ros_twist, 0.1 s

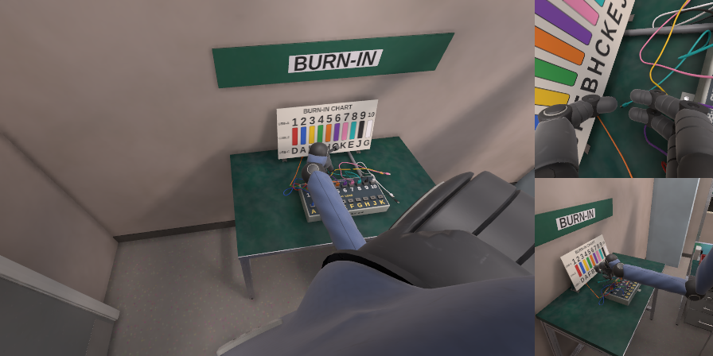R 643 -752 89, 31 -56 -77, -88 15 -46, 18, tips 0 -22 159, 15 19 160, -15 19 160. Base. Head -35 50. Camera 117 -51 953, 52 -36 -77, -57 -82 0

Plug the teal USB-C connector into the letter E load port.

twist: {linear: {x: 0.031, y: -0.014, z: -0.048}, angular: {x: 1.09, y: -0.02, z: -1.25}}
gripper: {position: 0.015}
thumb: {thumb_x: 0.000, thumb_y: -0.012, thumb_z: 0.008}
index: {index_x: 0.000, index_y: 0.019, index_z: 0.009}
middle: {middle_x: 0.000, middle_y: 0.029, middle_z: 0.009}
cmd_vel: {linear: {x: 0.000, y: 0.000}, angular: {z: 0.00}}
head: {pan: 0.00, tilt: 0.00}
